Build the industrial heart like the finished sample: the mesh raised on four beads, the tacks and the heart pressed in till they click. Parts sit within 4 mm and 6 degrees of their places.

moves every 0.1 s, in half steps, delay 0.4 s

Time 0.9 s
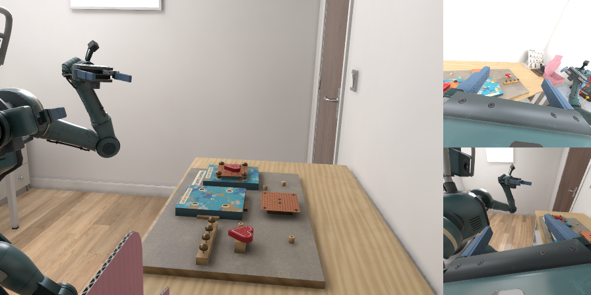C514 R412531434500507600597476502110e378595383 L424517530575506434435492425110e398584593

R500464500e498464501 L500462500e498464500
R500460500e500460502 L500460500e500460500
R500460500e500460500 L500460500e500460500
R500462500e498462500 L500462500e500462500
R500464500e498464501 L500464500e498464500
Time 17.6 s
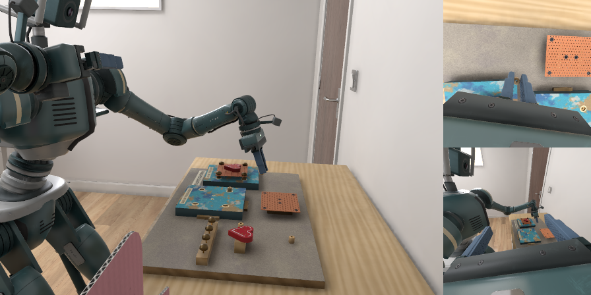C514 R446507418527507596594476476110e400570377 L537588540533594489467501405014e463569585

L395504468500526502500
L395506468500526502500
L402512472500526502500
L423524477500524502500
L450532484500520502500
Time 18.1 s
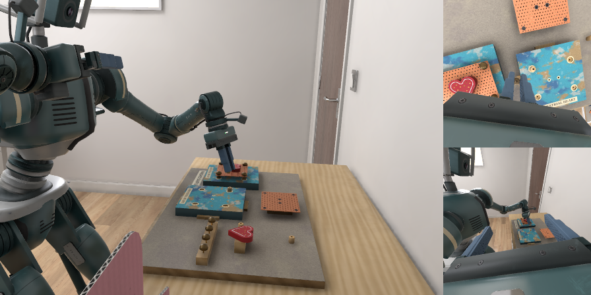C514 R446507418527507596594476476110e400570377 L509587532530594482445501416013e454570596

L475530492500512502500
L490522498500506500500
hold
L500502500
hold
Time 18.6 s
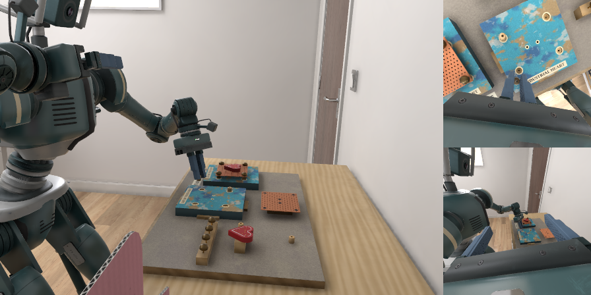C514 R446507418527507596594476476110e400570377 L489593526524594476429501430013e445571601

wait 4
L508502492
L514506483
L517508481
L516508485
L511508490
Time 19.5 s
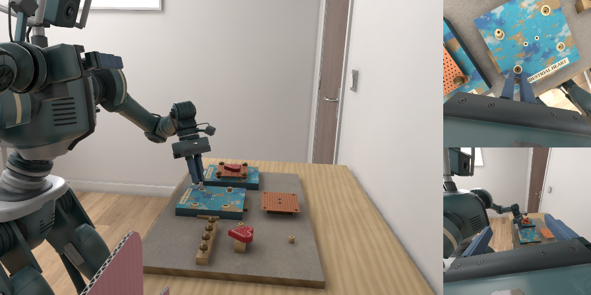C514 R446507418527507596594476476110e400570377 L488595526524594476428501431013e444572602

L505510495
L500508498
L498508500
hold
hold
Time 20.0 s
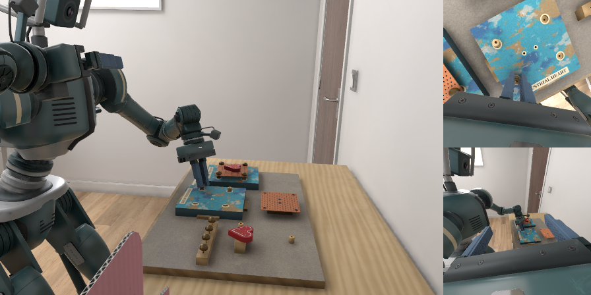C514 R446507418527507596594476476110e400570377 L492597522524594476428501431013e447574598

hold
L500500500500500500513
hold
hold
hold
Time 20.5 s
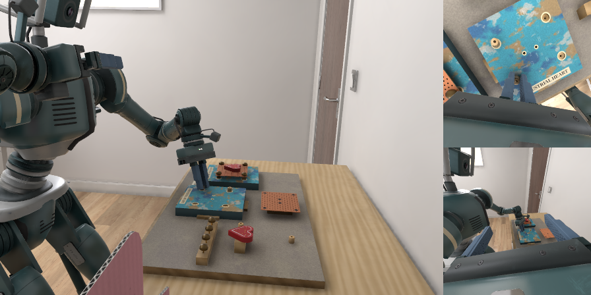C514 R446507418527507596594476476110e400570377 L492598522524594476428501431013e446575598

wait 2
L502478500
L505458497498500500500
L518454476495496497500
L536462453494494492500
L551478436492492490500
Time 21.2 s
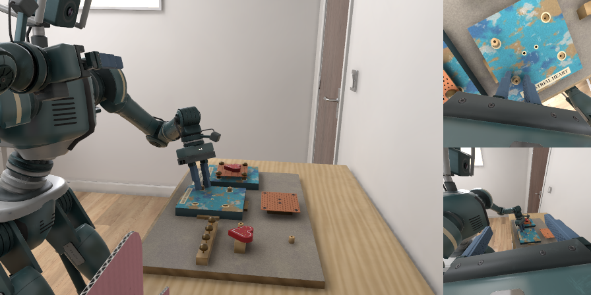C514 R446507418527507596594476476110e400570377 L492598522524594476428501431026e446575598

L557492426492492490500
L561500420492494490500
L563500419492494490500
L563500421492492490500e529508425
L563500421490492489500e524506426
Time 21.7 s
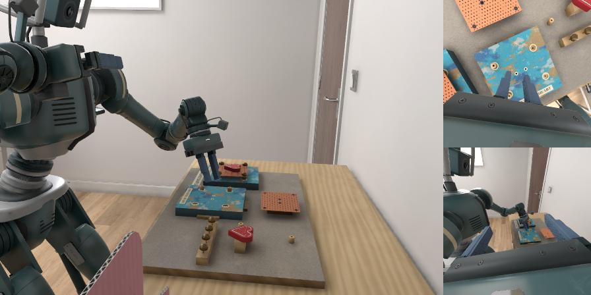C514 R446507418527507596594476476110e400570377 L501588511531591472431501427026e455575588

L563500421490492489500
L562500423492494490500
L561500420492494490500
L561500420490492489500
L562504423490492489500e519478439
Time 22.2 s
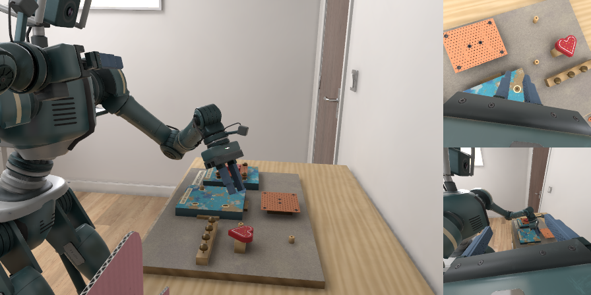C514 R446507418527507596594476476110e400570377 L517588489541585468436501423026e464577568

L560508432492492490500e522470452
L548514448494494492500e519472465
L536518463495496495500e513478479
L523516481495498497500e507488489
L513512491
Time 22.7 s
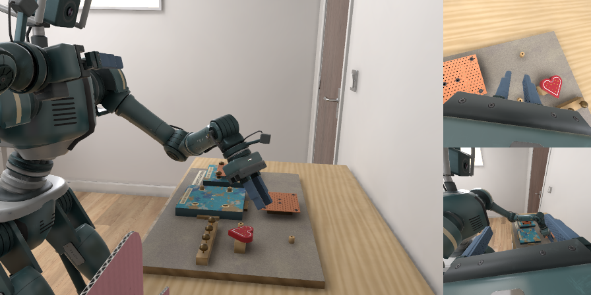C514 R446507418527507596594476476110e400570377 L534589467550579465442501419026e470573549

hold
hold
hold
hold
hold
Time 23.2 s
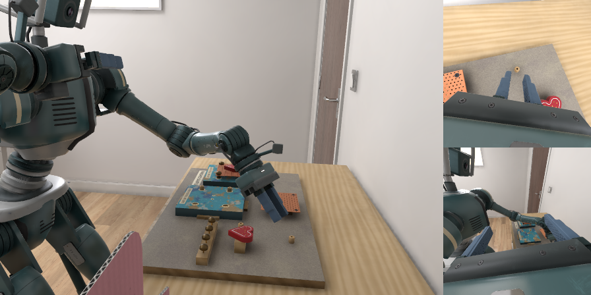C514 R446507418527507596594476476110e400570377 L541592460554576463444500417026e473568543

L510514494
L520528486500500498500
L523534481e503490478
L523534483e509482482
L522530487
L519524488
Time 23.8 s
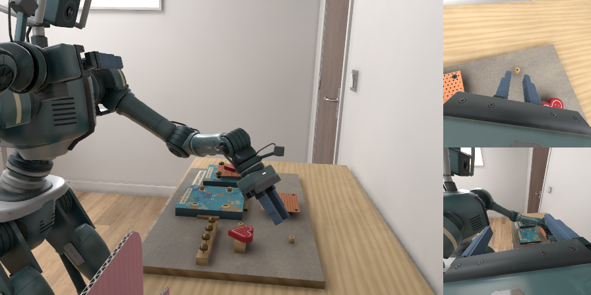C514 R446507418527507596594476476110e400570377 L543594459554576463444500417026e473568542

L510516492
hold
hold
L498500500500500500483
hold
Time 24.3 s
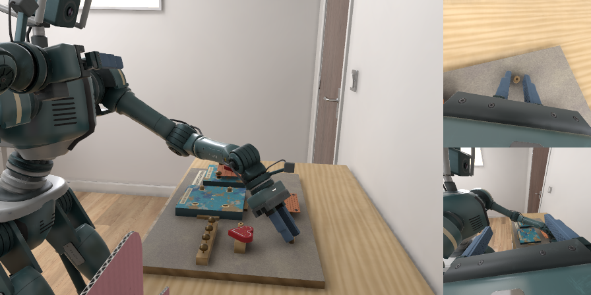C514 R446507418527507596594476476110e400570377 L548602454554576463444500417026e474565536

L500500500
hold
hold
L500500500500500500494
hold
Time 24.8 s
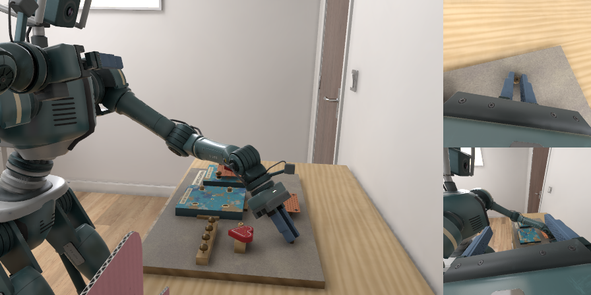C514 R446507418527507596594476476110e400570377 L548603454554575463444500417014e474565535

hold
L500476500
L498450501
L490430508500506500500
L475428519500510500500
L448450537500514500500
L426482552500514500500
L415498560500514502500
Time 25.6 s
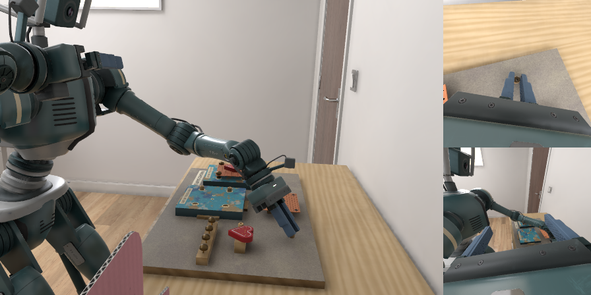C514 R446507418527507596594476476110e400570377 L548597455554575463444500417013e475563536

L413502561500514502500
L413504559502514500500
L413504559502514500500
L413502561500514502500
L412502563500514502500
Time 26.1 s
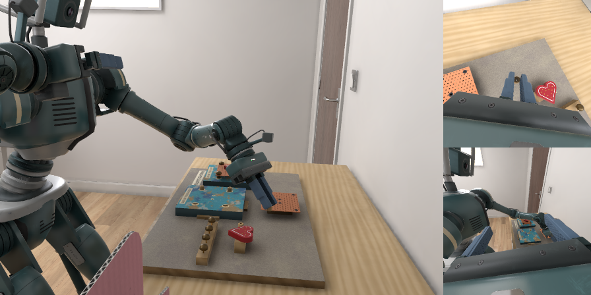C514 R446507418527507596594476476110e400570377 L533586466550575457434500425013e475566555

L413502559500514502500
L413504559500514500500
L413506559500516500500
L418512556501516502500
L436524542501512502500
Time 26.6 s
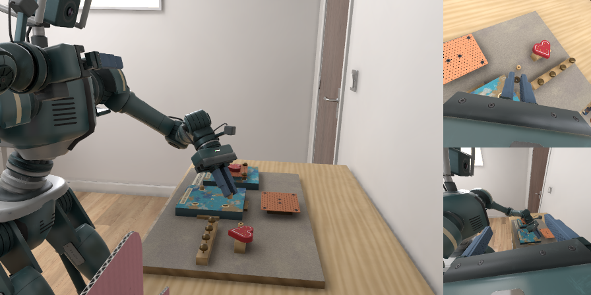C514 R446507418527507596594476476110e400570377 L509587483544575451425501434013e466570578

L458534527500510500500
L478530513500508500500
L492520506
L500510502
hold
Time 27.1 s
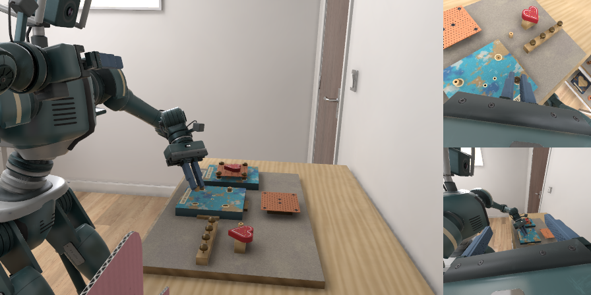C514 R446507418527507596594476476110e400570377 L488589497537576446417501444013e454567599

hold
hold
hold
hold
hold
L506504491
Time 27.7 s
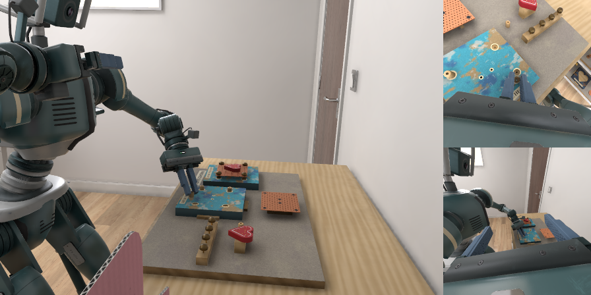C514 R446507418527507596594476476110e400570377 L485594499535576445415501447013e450566602

L511508480
L513508479
L513508481
L507508487
L503508495
L500508498
L500508500
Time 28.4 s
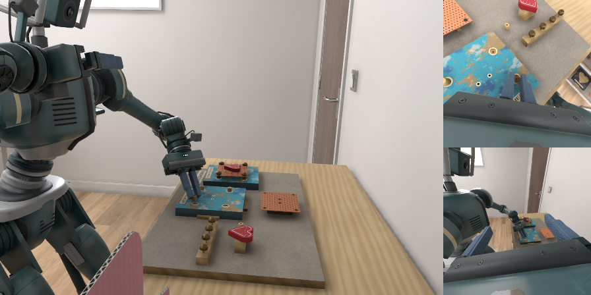C514 R446507418527507596594476476110e400570377 L488595496535576445415501447013e452569599

hold
hold
hold
L500500500500500500513
hold
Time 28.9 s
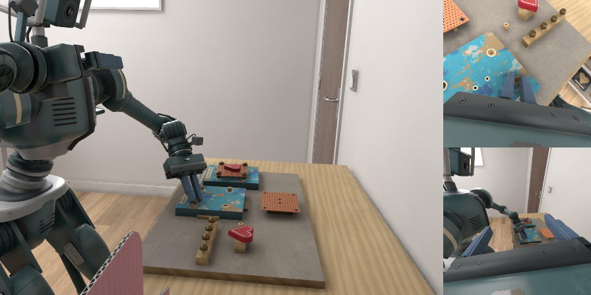C514 R446507418527507596594476476110e400570377 L488598494535576445415501447013e452570597

hold
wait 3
L500480500
L502460499500498500500
L520454486501492502500
L542462471505484505500
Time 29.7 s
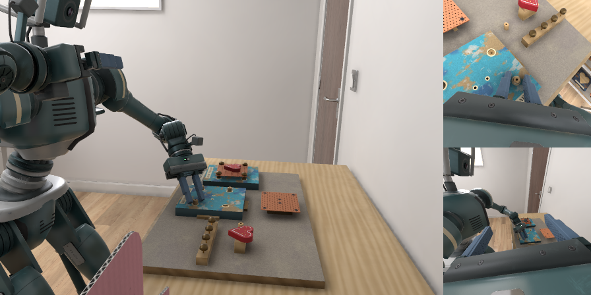C514 R446507418527507596594476476110e400570377 L488598494535576445415501447026e452570597

L562478458507482506500
L570494449505482503500
L571502447505482503500
L568508451505482503500
L553512461503486503500
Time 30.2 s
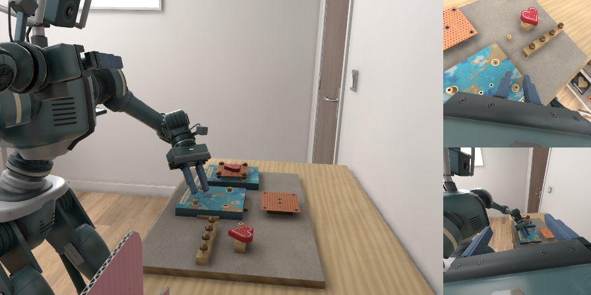C514 R446507418527507596594476476110e400570377 L493589491537577448419500442026e459570590

L535516474501490502500
L522514485
L510512492500498500500
hold
hold
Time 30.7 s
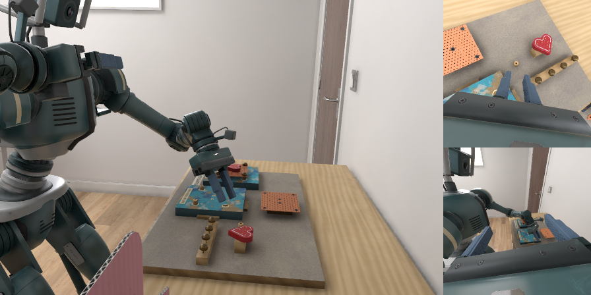C514 R446507418527507596594476476110e400570377 L511590478541581458429500430026e469571569

L500500500
hold
hold
L508514494
L516530485
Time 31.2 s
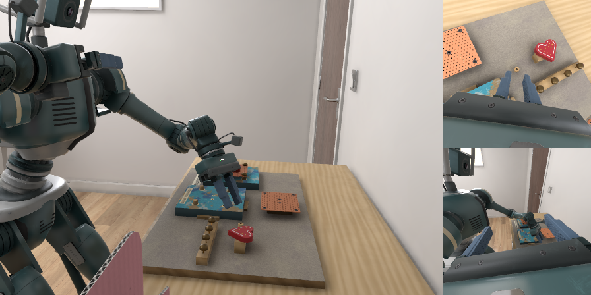C514 R446507418527507596594476476110e400570377 L514592476542581460431500428026e470571566

L517536481
L517536481
L516534483
L514526487
L508514494
hold
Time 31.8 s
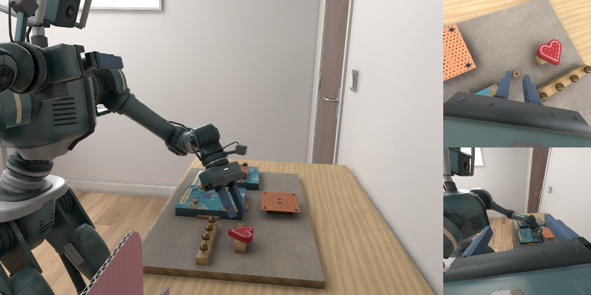C514 R446507418527507596594476476110e400570377 L517598473542581460431500428026e469573564

L500500500
L500500500500500500483
hold
hold
hold
hold
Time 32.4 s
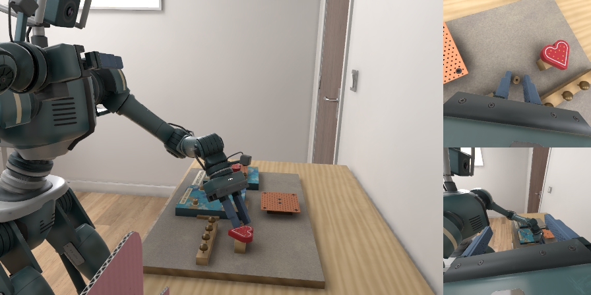C514 R446507418527507596594476476110e400570377 L519603470542581460431500428026e469574561

L500500500500500500494
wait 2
L500478500
L500452502
L493432511
L486428525
L473450553500502500500
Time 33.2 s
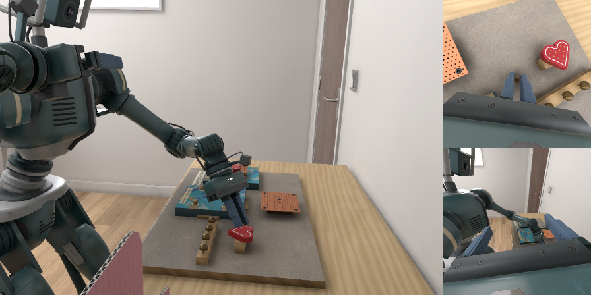C514 R446507418527507596594476476110e400570377 L519603470542582460431500428013e469574561

L460480579
L454502588500502500500
L455514584502504500500
L466526562
L478534540
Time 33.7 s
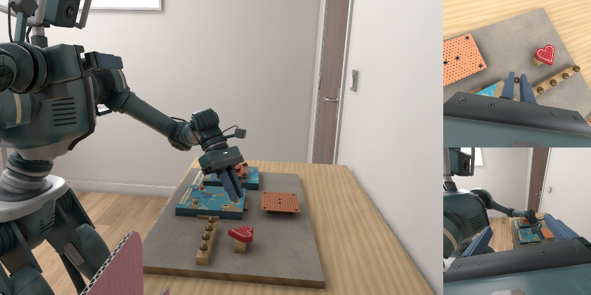C514 R446507417527507596594476476110e400570377 L515587479542581459430500428013e471569566

L489530518
L496520507
L500510502
hold
hold
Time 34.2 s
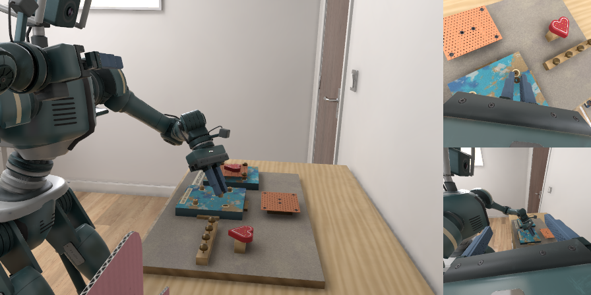C514 R446507418527507596594476476110e400570377 L506593496541582459429501430013e462570587

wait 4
L511504488
L520508478
L519508480
L514508487
L508510494
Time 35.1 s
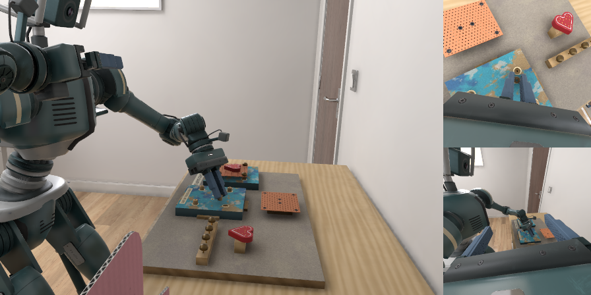C514 R446507418527507596594476476110e400570377 L505594496541582459429501430013e460570588

L502512499
hold
hold
L498506500500500502500
hold
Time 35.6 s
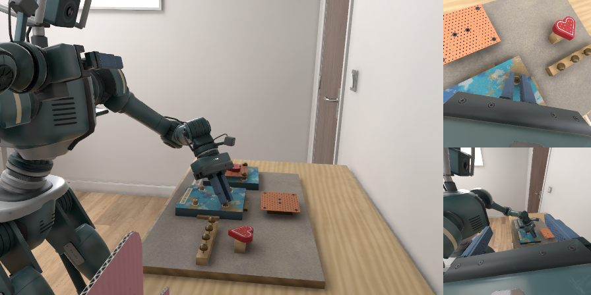C514 R446507418527507596594476476110e400570377 L510597492541582459429501430013e462571583

L498504501
L495496505
L489486510
L484484515
L481494520
L486498515
L492498508
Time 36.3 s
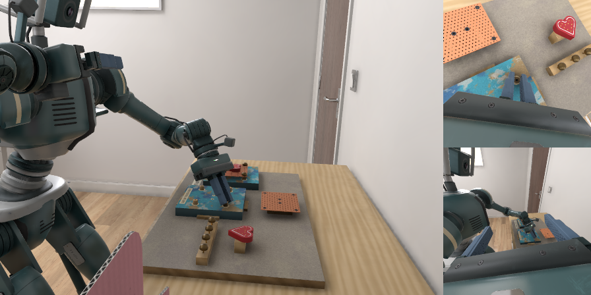C514 R446507418527507596594476476110e400570377 L509597493541581459429500430013e462572584

L497500503
hold
hold
hold
hold
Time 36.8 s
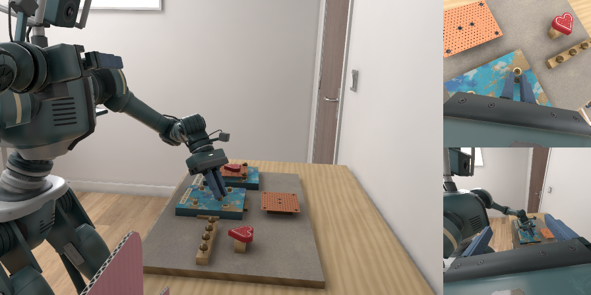C514 R446507418527507596594476476110e400570377 L505595496541581459429500430013e460570588

L506502491
L514504485
L519506482
L518506484
L511506488
L505508495
L500508500
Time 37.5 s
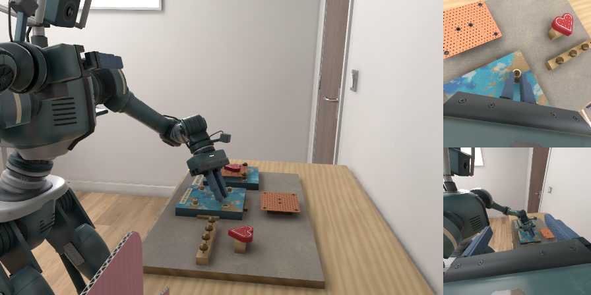C514 R446507418527507596594476476110e400570377 L507595495541582459429500430013e461571586

L498508500
L500506500
hold
hold
L495496505
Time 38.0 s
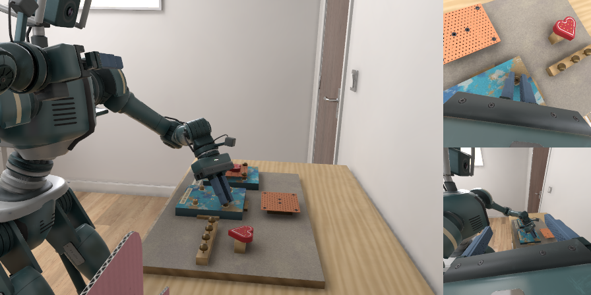C514 R446507418527507596594476476110e400570377 L510597492541581459429500430013e462572583

L489486510
L484484517
L483492519
L486500515
L492500508
L495500503
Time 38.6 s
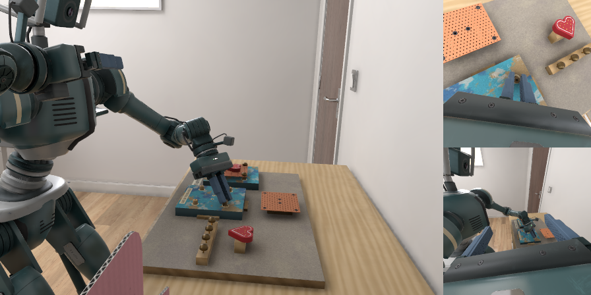C514 R446507418527507596594476476110e400570377 L508596493541581459429500430013e462571584

hold
hold
hold
hold
L508502492
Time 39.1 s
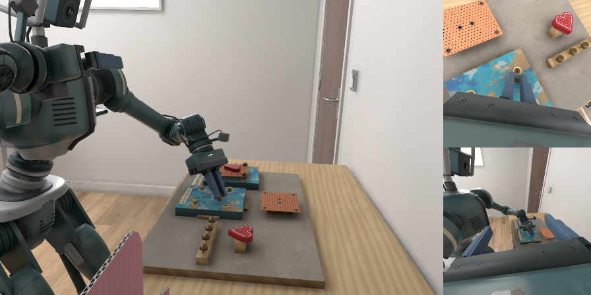C514 R446507418527507596594476476110e400570377 L505595497541581459429500430013e460570588

L516504485
L519506482
L516506483
L511506488
L505506495
L500508500
L500508500
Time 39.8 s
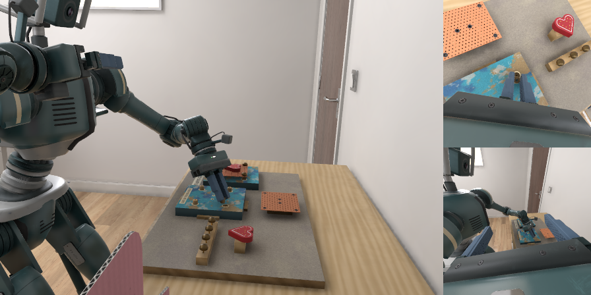C514 R446507418527507596594476476110e400570377 L508596494541582459429500430013e461571585

L500506500
hold
hold
L500500500500500500513
hold
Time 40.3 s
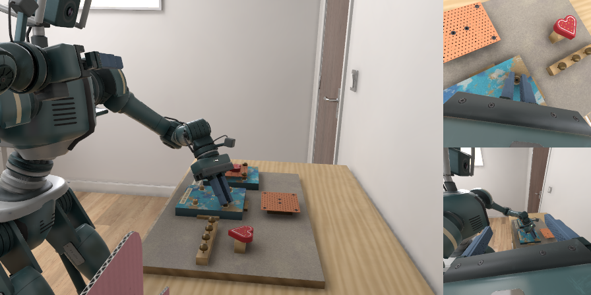C514 R446507418527507596594476476110e400570377 L510598492541581459429500430013e462572583

hold
L500500500
hold
hold
L500480500500504500500
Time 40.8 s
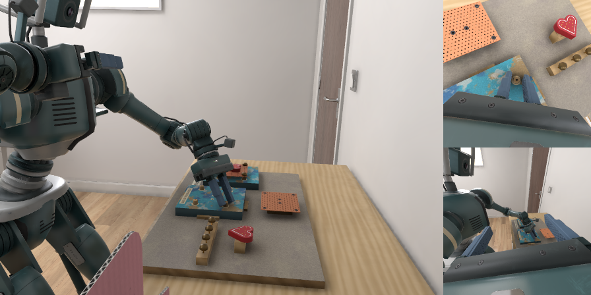C514 R446507418527507596594476476110e400570377 L509598492541581459429500430026e461572583

L502462500500508500500
L510462500500518500500
L524470502500528500500
L540482504500534500500
L552492505500534500540
L558498508500534500540
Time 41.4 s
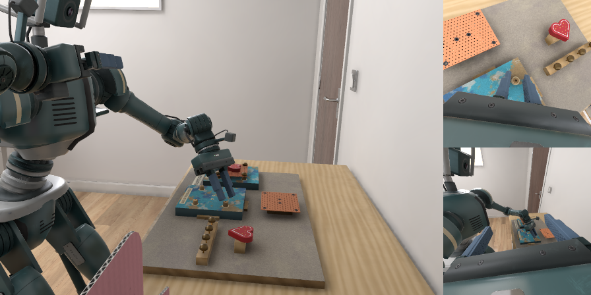C514 R446507418527507596594476476110e400570377 L510593492539581457426500433026e463570584

L556500508500536500540
L558500508500536500540
L558500508500534498540
L556500508500534498540
L555500509500534498540
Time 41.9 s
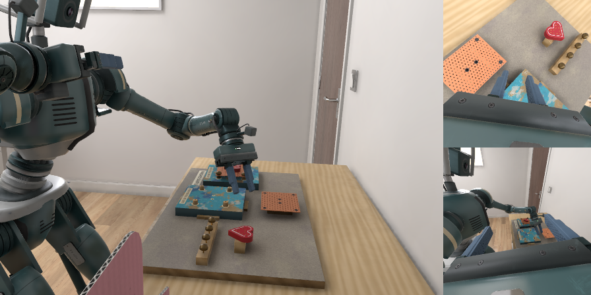C514 R446507418527507596594476476110e400570377 L522589494523582447408500460042e468564583

L549502510500534500537
L539504508500532500500
L532504506500526498500
L528504505500518498500
L519506505500510498500
